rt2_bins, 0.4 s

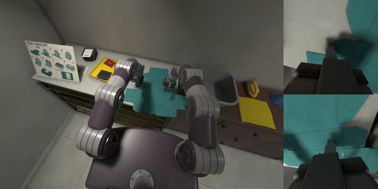R 571 -105 866, 1 17 -99, -1 -99 -17, 0. L 573 140 863, 0 10 -99, -1 -99 -10, 0. Base. Head 9 59. Camera 9 12 1671, 51 8 -86, 15 -99 0

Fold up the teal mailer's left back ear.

0 128 128 128 128 128 128 255 128 126 142 127 128 128 255 128 128 128 128 128
